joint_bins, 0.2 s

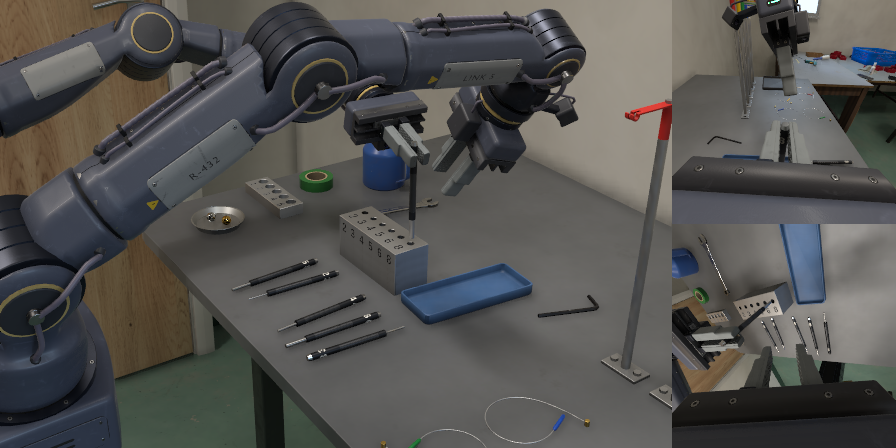R joints 4 55 -7 38 16 97 9, 616 -206 223, -15 52 -84, -31 -84 -46, 30. L joints -5 79 12 31 44 79 78, 643 -111 211, -17 -95 -25, -98 18 -1, 9. Torso joints 521. Camera -129 -1014 713, 51 73 -46, 82 -58 -1

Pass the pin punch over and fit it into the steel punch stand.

128 128 128 128 128 128 128 69 128 129 128 127 128 128 128 0 128
